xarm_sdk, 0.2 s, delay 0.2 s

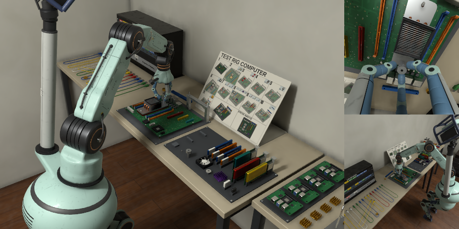R 482 263 60, 0 0 -100, 22 97 0, 26, tips 0 -21 146, 18 10 146, -18 10 147. Base. Camera -385 -991 891, 50 69 -52, 81 -59 0
arm.set_servo_cartesian([481.8, 263.2, 60.2, 179.8, 0.0, 167.2])
arm.set_gripper_position(154)
arm.move_thumb(0.0, -21.2, 146.3)
arm.move_index(17.7, 10.3, 146.4)
arm.move_middle(-18.2, 10.4, 146.9)
base.move(0.0, 0.0, 0.0)

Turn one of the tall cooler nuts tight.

arm.set_servo_cartesian([482.0, 264.1, 60.1, 179.7, 0.0, 215.7])
arm.set_gripper_position(155)
arm.move_thumb(0.0, -20.7, 146.3)
arm.move_index(17.6, 10.3, 146.3)
arm.move_middle(-18.1, 10.4, 146.8)
base.move(-0.2, 0.2, 0.0)
